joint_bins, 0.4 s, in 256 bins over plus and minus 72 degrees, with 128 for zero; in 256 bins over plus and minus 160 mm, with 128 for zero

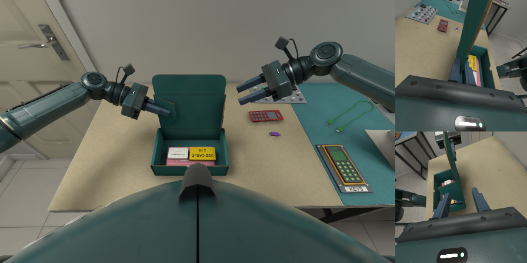R joints 69 54 -72 92 129 -60 -64, 496 -133 214, 2 85 -53, 100 -5 -4, 50. L joints 55 47 -65 86 131 -60 -75, 484 101 157, -5 -91 -42, -100 3 7, 8. Torso joints 415. Base. Head 0 52. Camera 104 -1 536, 62 0 -79, 0 -100 0

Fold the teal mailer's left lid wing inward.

157 99 116 107 104 106 155 116 128 128 128 128 128 128 128 15 128 128 128 128 128 128
